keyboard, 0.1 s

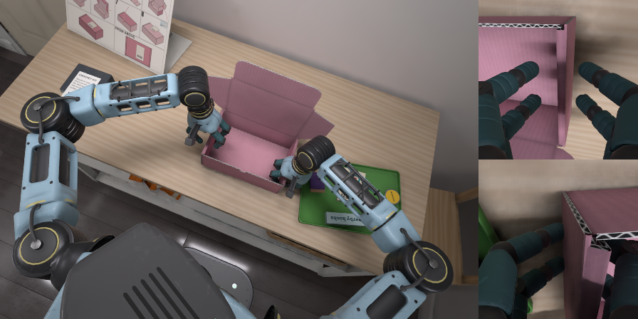R 188 842 286, -13 99 4, -92 -13 37, 3, tips 19 0 127, 19 19 128, -19 20 129, -19 1 127. L -38 753 376, 14 99 -5, -92 14 36, 35, tips 19 26 131, 19 -25 131, -19 -25 130, -19 27 131. Base. Camera 862, 5 92 38, 100 -6 0

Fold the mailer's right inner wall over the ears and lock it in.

R> x3
